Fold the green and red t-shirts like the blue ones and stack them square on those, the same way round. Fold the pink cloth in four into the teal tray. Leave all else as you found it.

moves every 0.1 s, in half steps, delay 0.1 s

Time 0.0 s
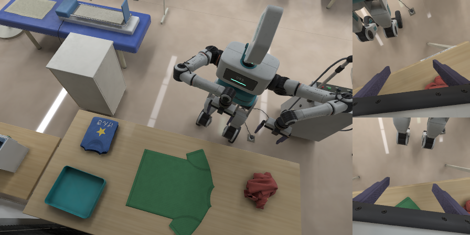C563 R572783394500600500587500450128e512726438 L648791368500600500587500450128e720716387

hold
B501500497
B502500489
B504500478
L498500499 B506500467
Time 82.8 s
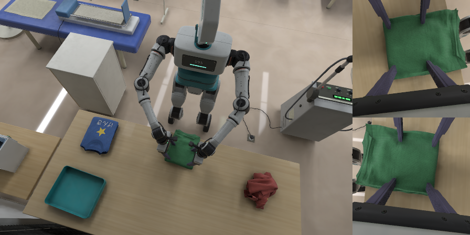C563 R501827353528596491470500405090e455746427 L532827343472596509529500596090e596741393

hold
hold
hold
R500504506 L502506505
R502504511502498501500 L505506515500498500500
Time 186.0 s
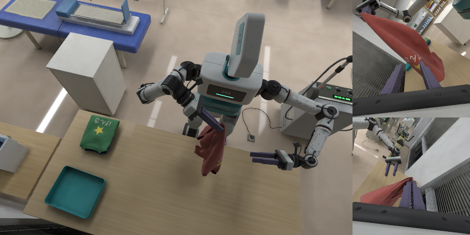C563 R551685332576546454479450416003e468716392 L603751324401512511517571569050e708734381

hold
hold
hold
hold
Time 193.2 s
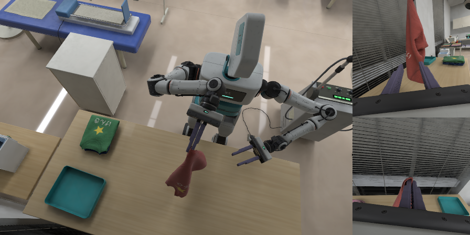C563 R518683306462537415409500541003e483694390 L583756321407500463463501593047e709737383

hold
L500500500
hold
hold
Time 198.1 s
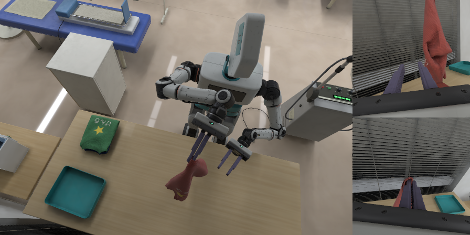C563 R518683297451535420415500552003e494691386 L565752305441494420420500560041e662799381

R511500489500506500500e525488497 L494494504495472502500
R511500489500508500500 L495494507495474502500
R511500489497508501500 L495494507493474502500
R512500490497506501500 L496492509493472502500
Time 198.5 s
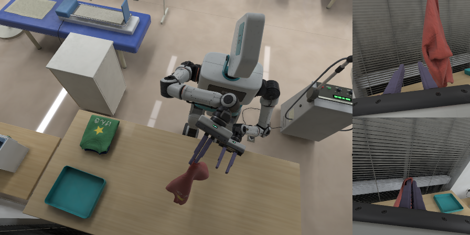C563 R520683294447535423418500557003e500690385 L563750306458489410409501542041e644805389

R512500492500506500500 L494494510494472504500
R514498492500508500500 L493494512494474504500
R516498493497508501500 L488496515493474502500e442500518
R517500494497506501500 L483498515494474500500e449494500
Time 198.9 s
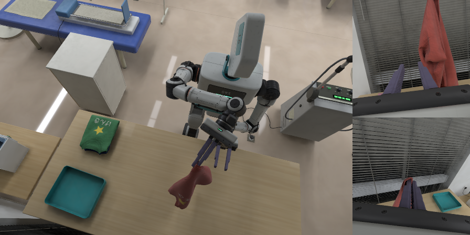C563 R523683292443535426421500561003e507689383 L562749309478485404403500522041e629807395

R517500494500506500500e536488501 L473498520493474497500e446488490
R517500494500508500500e542484503 L460500525491474495500e442482478
R519498496500508500500 L448502529491474495500e436472465
R519500495500508500500 L438504532491476495500e430464460
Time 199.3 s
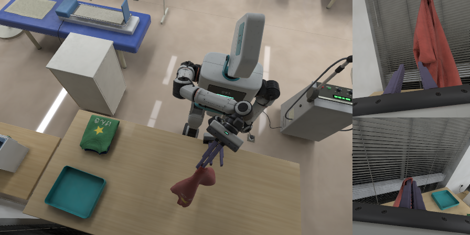C563 R527683291438534429424500566003e515687383 L555749314497479402400504502041e617803391

R517500496498506499500 L442504529493480495500e434462466
R514500497497504501500 L455504523495484496500e445466475
R509498499499504502500 L473502513497490497500e467478485
R504500500500502500500 L490502505e490492494
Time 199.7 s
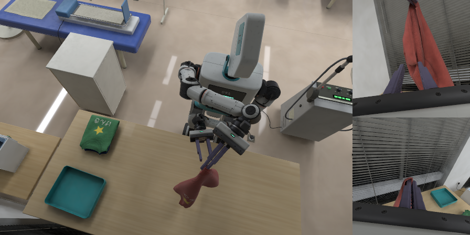C563 R530683290435534432427500569003e522688382 L543750320510474404401507487041e605796385

hold
hold
hold
hold
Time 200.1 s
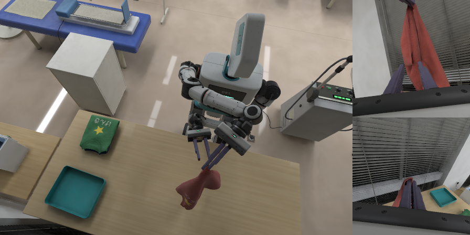C563 R531683290435534432428500569003e522688382 L543750320511474404401507487041e605796385

hold
hold
hold
hold
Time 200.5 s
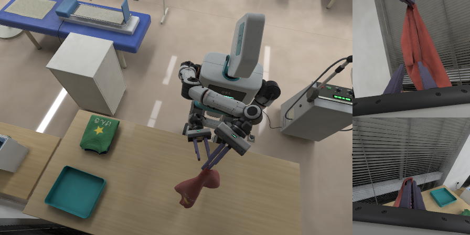C563 R531683290435534432428500569003e522688382 L543750320511474404401507487041e605796385

hold
hold
hold
hold
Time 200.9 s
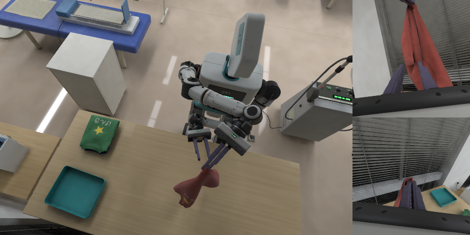C563 R531683290435534432428500569003e522688382 L543750320511474404401507487041e605796385

hold
hold
hold
hold
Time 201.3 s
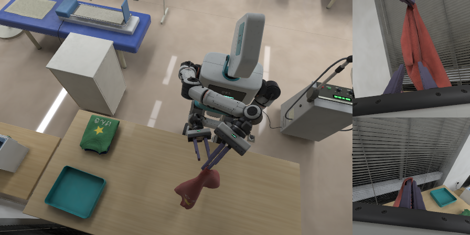C563 R531683290435534432428500569003e522688382 L543750320511474404401507487041e605796385

hold
hold
hold
hold
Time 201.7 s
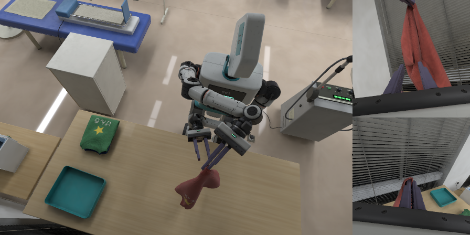C563 R531683290435534432428500569003e522688382 L543750320511474404401507487041e605796385

hold
hold
hold
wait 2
L501498492
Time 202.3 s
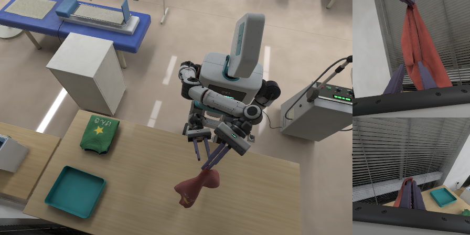C563 R531683290435534432428500569003e522688382 L543750320511474404401507487041e605796385

L501496481500500500503
L501492468
L504490461500500500506
L503490458
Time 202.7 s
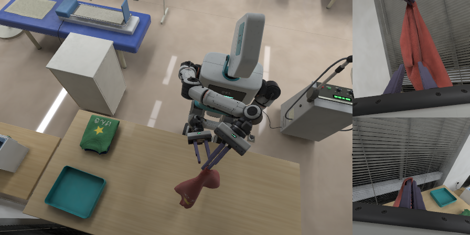C563 R531683290435534432428500569003e522688382 L543749314511474404401507487047e605795382

L503490458
L503490458
L503490458500500500503
L502492467
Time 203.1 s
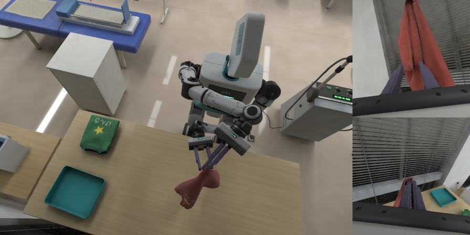C563 R531683290435534432428500569003e522688382 L544747304511474404401507487050e606793378

L500494477
L501498487
hold
hold
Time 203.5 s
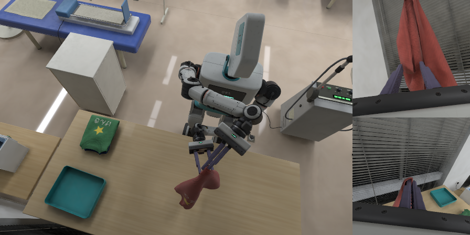C563 R531683290435534432428500569003e522688382 L544746301511474404401507487050e606792377

hold
hold
hold
hold
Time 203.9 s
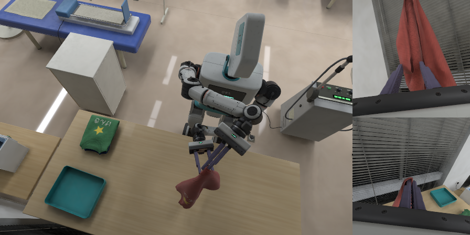C563 R531683290435534432428500569003e522688382 L544746301511474404401507487050e606792377

hold
hold
hold
hold
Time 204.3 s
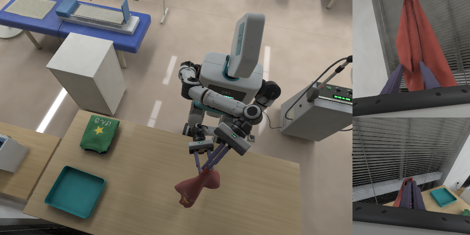C563 R531683290435534432428500569003e522688382 L544746301511474404401507487050e606792377

hold
hold
hold
hold
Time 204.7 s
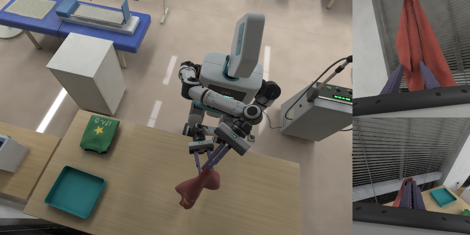C563 R531683290435534432428500569003e522688382 L544746301511474404401507487050e606792377

hold
hold
hold
hold
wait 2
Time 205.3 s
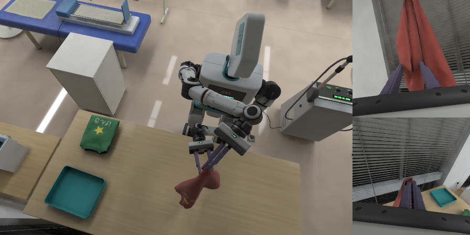C563 R531683290435534432428500569003e522688382 L544746301511474404401507487050e606792377

hold
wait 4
L503500499500500500490
L505498498500500500480
L506498496
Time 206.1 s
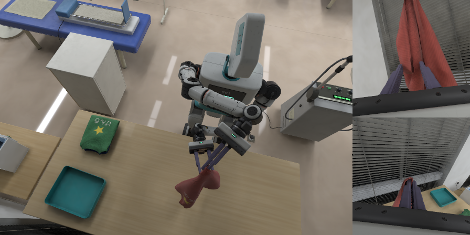C563 R531683290435534432428500569003e522688382 L545746301511474404401507487050e606792376

L506500496500500500470
L505500498
L505498498500500500490
L505498498500500500490
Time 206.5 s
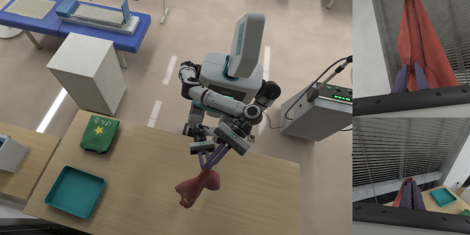C563 R531683290435534432428500569003e522688382 L546745300511474404401507487020e607792376

L506498496500500500490
L506500496500500500490
L505500498
hold
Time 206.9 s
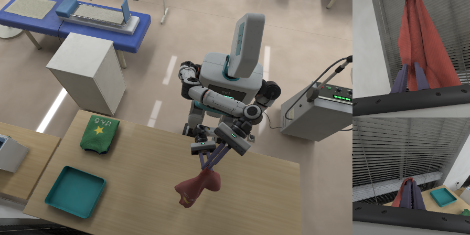C563 R531683290435534432428500569003e522688382 L547745299511474404401507487010e608792376

L503500499500500500495
L501500498500500500495
L500500500
hold
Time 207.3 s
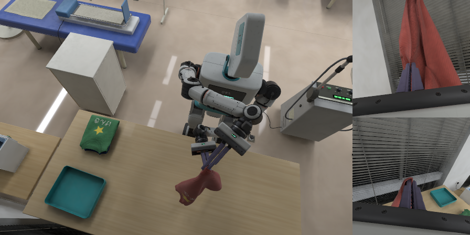C563 R531683290435534432428500569003e522688382 L547745299511474404401507487004e608792376

hold
L500500500500500500490
hold
hold
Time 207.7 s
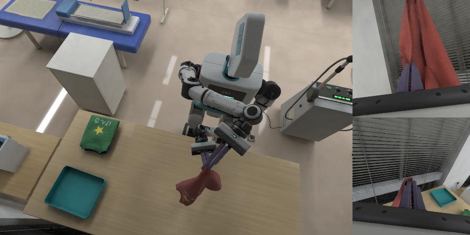C563 R531683290435534432428500569003e522688382 L547745299511474404401507487004e608792376

hold
hold
hold
hold
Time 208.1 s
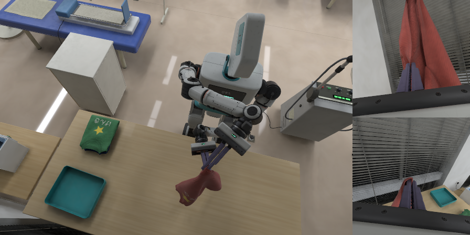C563 R531683290435534432428500569003e522688382 L547745299511474404401507487004e608792376

hold
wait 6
R499500502500498500500 L506498500496506499500
R496500505500494500500 L513496501493512495500
R493500506503490499500 L518494503488518493500
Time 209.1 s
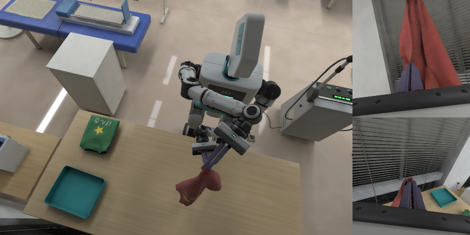C563 R530683291436534431426500568003e519687383 L549745299506471404401508491004e613794375

R491500507503488499500 L522494504484522492500
R493502508501486498500 L526492506481526488500
R493502508501486498500 L526490506481526488500
R492500510502486501500 L524490505483526489500
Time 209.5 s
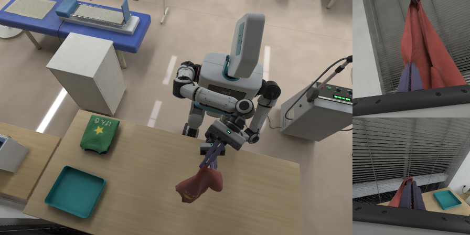C563 R529683292444535425420500560003e509687384 L554743300486460410402516508004e633796371

R491500512502486501500 L522488504483524487500
R492502510502486501500 L520488503485522483500
R492502510502484501500 L519488505484520479500e590468479
R494502510502482501500 L519488505485518477500e589460481
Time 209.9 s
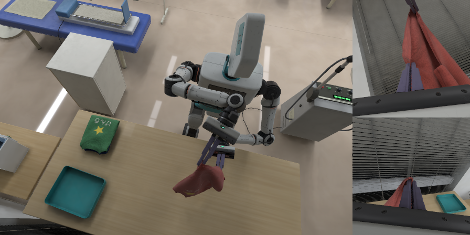C563 R527683295453536419413499550003e500688386 L558741301466453419407530522004e653792367

R493500512504484501500 L519486505486518475500
R493502512504484501500 L519484505488518476500
R493504512503482503500 L519484505488518476500
R491502512501482503500 L518482505486518475500
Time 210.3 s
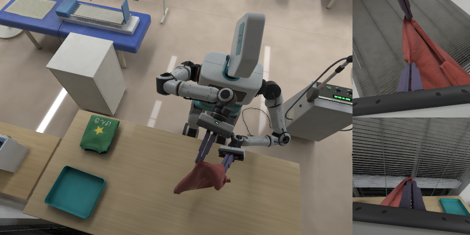C563 R525684297463537415408497538003e490689389 L563737303447453429418548530004e671782365

R492500514502482501500 L519482505486518475500
R494500517503480503500 L521478506488516476500
R493502519504476506500 L522478504490516475500
R492504521506472507500 L522474504494516472500
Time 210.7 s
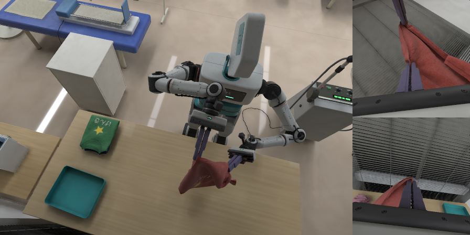C563 R524684301476538411403493523003e481692394 L567733304430459441432565534004e686769365

R491504522506470507500 L524470505496514471500
R493504525505470508500 L523466507496514473500
R493504525505468508500 L524464505497514473500
R493504523505468508500 L522464504499514474500
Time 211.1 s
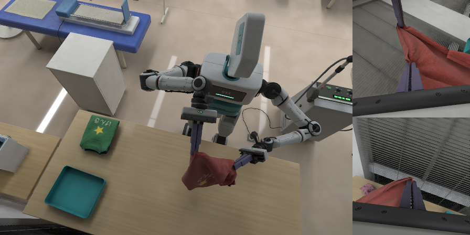C563 R522685306495540409401487500003e470697400 L572726305417474450452579539004e697752368

R493502523505470508500 L519466507499514476500
R494502521503472510500 L517468506501510481500
R495502519503474510500 L516472504506508485500
R495502519503474508500 L513472505506508485500
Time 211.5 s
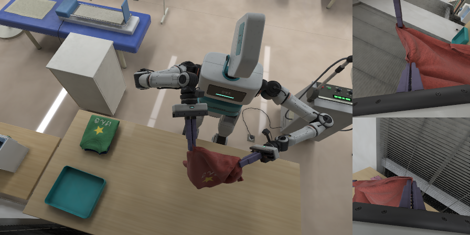C563 R521685311511543410404480478003e463702405 L576719306410487457467584544004e702737371

R495502518503474508500 L515470506506508485500
R495502518501474509500 L515468506506506485500
R497504520501472509500 L513466505506506485500
R496502522503470510500 L513464505508508484500
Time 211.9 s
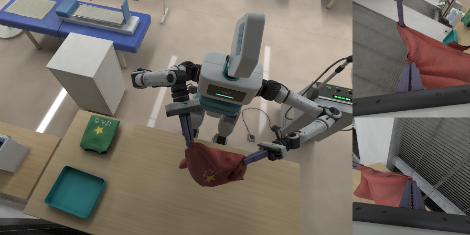C563 R520686315526546415412474459003e459706408 L579713308408499462479585549004e704725374

R496502522500468511500 L512464507511508483500
R498502523498468512500 L512464509513506483500
R500502523496470511500 L512464509515506484500
R498502521498470512500 L512464509514506486500
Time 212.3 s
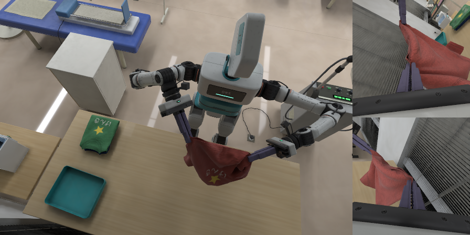C563 R519686320541547422427467441003e457710410 L582705309407514468492581558004e703718374

R499502519498468512500 L510464508514506486500
R501502520498468510500 L508466507515506484500
R501504520496470509500 L503468508517506483500
R502502518494470510500e501504498 L503468508522504483500
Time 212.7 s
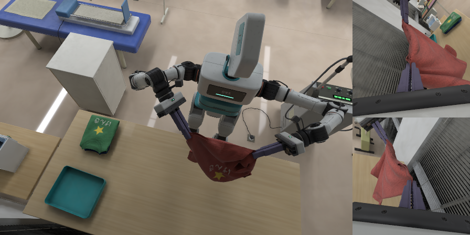C563 R519687324555550433445460426003e456712409 L584698311408529474504574567004e699711371

R501502515494470510500 L504470506522504481500
R501502515494470510500 L504472506522502481500
R501504513494470510500 L502472507524502481500
R501502513494472510500 L502474505524502483500
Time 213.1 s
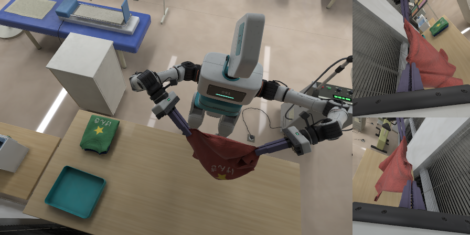C563 R519688328565551444467453418003e457713407 L585691312413545483515559579004e690701367

R501502509496476509500 L502480505518502486500
R502502505498484506500 L503488503512502490500e474470496
L502494501
hold
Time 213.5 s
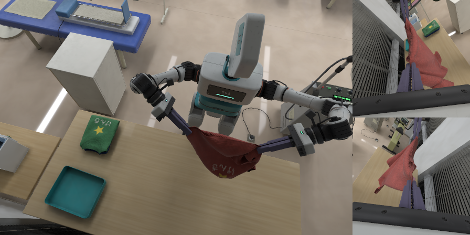C563 R519688329569553451479450416003e459712405 L585688313416553489521550584004e684694366

hold
hold
hold
hold
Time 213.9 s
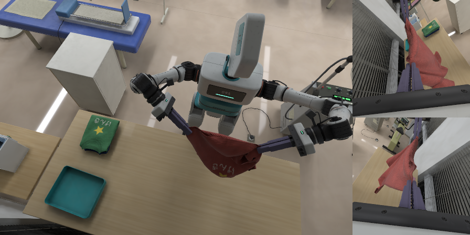C563 R520688329569553451479450416003e459712405 L585688313416553489521550584004e685694366

hold
hold
R500500500500498500500
hold
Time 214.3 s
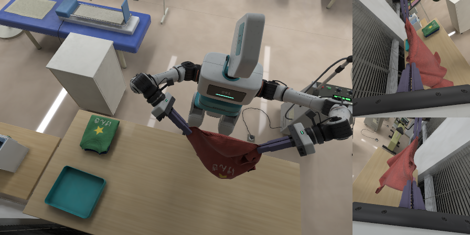C563 R519688329569553451479450416003e459712405 L585688313416553489521550584004e685694366

R500500500
hold
hold
hold
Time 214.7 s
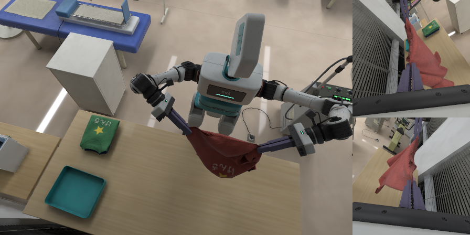C563 R519688329570553452480450416003e459712405 L585688313416553489521550584004e685695366

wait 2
R497500501 L502498501
R495500502 L504498500
R490500503 L509500499
R489500502 L511500498
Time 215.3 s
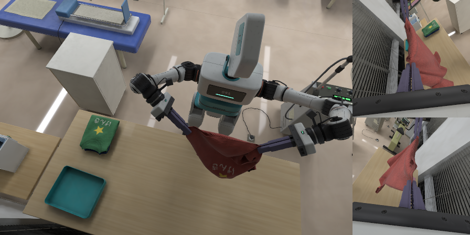C563 R518688329570553452480450416003e459712405 L586688313416553489521550584004e685695366

R489500502 L512500496
R488500504 L512500496
R488500504 L511500498
R489500502 L511500498501500498500
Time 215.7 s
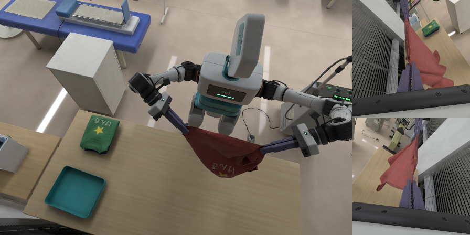C563 R516688330570553452480450416003e458713406 L588688312416553489520550584004e686695366

R490500503 L510500497
R493500502 L507500498
R496500500
hold
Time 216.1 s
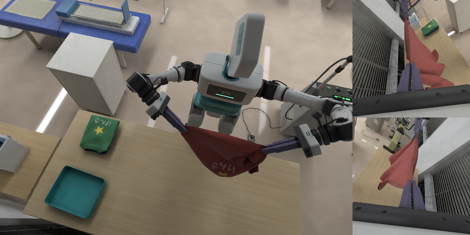C563 R514688330570553452480450416003e458713406 L590688312416554489521550584004e686696366

hold
hold
hold
hold
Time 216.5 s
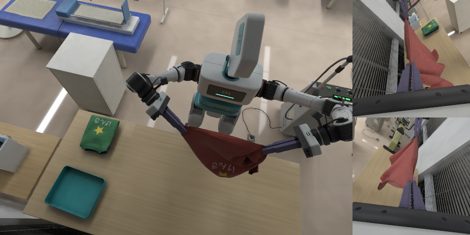C563 R514688330570553452480450416003e458713406 L590688312416554489521550584004e686696366

hold
hold
hold
hold
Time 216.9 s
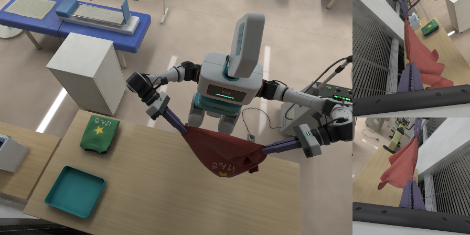C563 R514688330570553452480450416003e458713406 L590688312416554489521550584004e686696366

hold
hold
hold
hold
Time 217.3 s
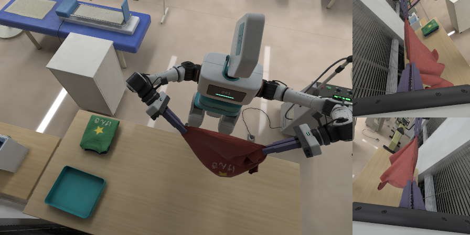C563 R515688330570553452480450416003e458713406 L590688312416554489521550584004e686696366

hold
hold
hold
hold
hold
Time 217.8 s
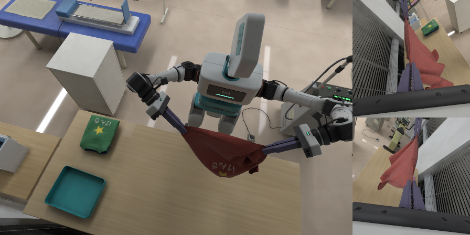C563 R515688330570553452480450416003e458713406 L590688312416554489521550584004e686696366

hold
hold
L500500500500500500509
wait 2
L502500501500500500509
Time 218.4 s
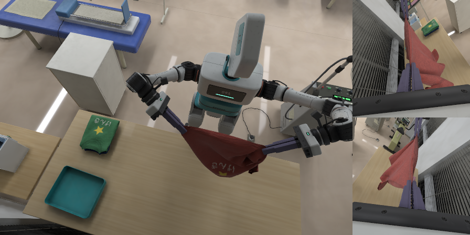C563 R514688330570553452480450416003e458713406 L590688312416554489521550584004e686696366

hold
hold
hold
hold
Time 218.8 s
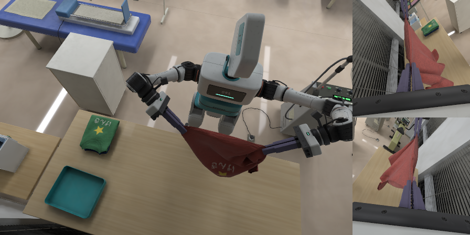C563 R514688330570553452480450416003e458713406 L590688312416554489521550584005e686696366

hold
hold
hold
hold
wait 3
